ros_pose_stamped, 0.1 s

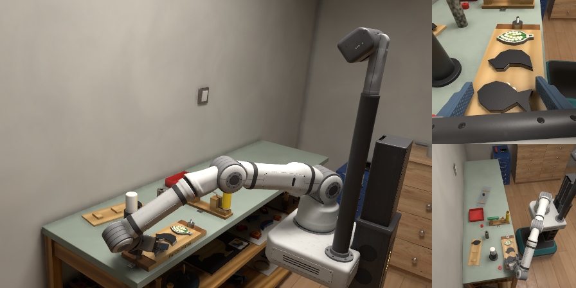R 462 447 845, 17 -83 -53, -98 -20 1, 96. Base. Camera -323 1311 1564, 52 -80 -29, -82 -56 8
pose: {position: {x: 0.4619, y: 0.4474, z: 0.8451}, orientation: {x: 0.677, y: -0.552, z: 0.375, w: 0.310}}
gripper: {position: 0.0958}
base: {forward: 0.0000, left: 0.0000, turn_left: 0.000}

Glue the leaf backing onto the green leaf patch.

pose: {position: {x: 0.4621, y: 0.4474, z: 0.8524}, orientation: {x: 0.678, y: -0.553, z: 0.374, w: 0.309}}
gripper: {position: 0.1018}
base: {forward: 0.0002, left: 0.0000, turn_left: 0.000}
